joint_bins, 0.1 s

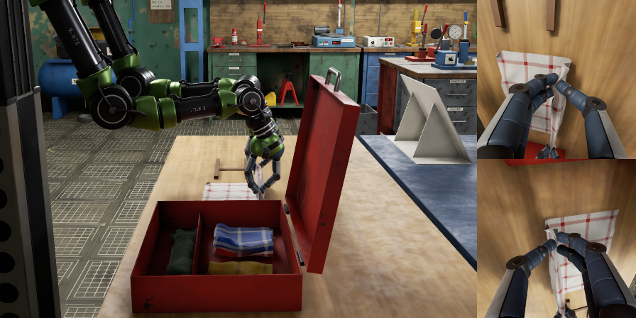R joints -16 16 80 -9 -67 -163, 578 -89 70, -17 0 -98, -98 0 17, 0, tips 0 -9 146, 12 8 147, -12 7 148. L joints -12 15 81 -6 -67 -168, 579 123 70, -17 0 -98, 98 -1 -17, 0, tips 0 7 145, 12 -6 147, -12 -4 147. Torso joints 766. Base. Camera 527 -1522 545, 0 96 -27, 100 0 0

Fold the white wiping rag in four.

128 133 117 128 132 128 0 128 128 128 128 128 128 128 128 128 128 133 118 128 132 128 0 128 128 128 128 128 128 128 128 128 128 128 128 128
